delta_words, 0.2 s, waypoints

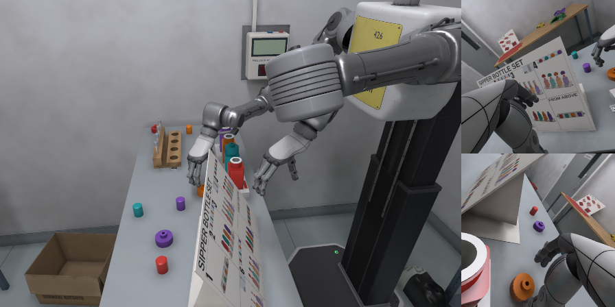R -95 620 876, 0 100 0, -54 0 -84, 65, tips 12 11 134, 26 92 135, 7 92 135, -11 43 71. L 130 489 674, 0 100 0, 89 0 46, 104, tips 9 10 133, 25 -112 135, 6 -113 135, -11 -113 131. Base. Camera 696, 0 51 86, 100 -1 0

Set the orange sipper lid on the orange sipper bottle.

R down 27 tipaway 0 close 1t500500500i500500500m500500500r500500500 L right 0t500500500m500500500r500500500 B500500500
